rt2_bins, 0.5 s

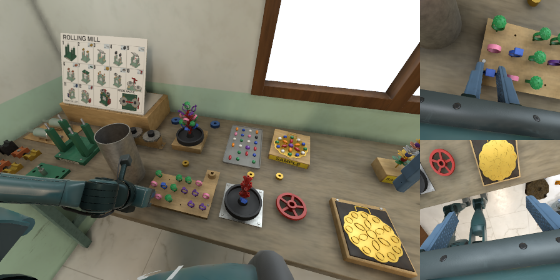R 377 -299 286, 0 0 -100, 0 -100 0, 110. L 370 301 39, 57 2 -82, 2 -100 0, 22. Base. Head 16 41. Camera 110 23 546, 72 20 -66, 27 -96 0

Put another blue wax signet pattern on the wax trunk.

0 128 128 128 128 128 128 0 129 125 154 122 135 143 207 128 128 128 128 128
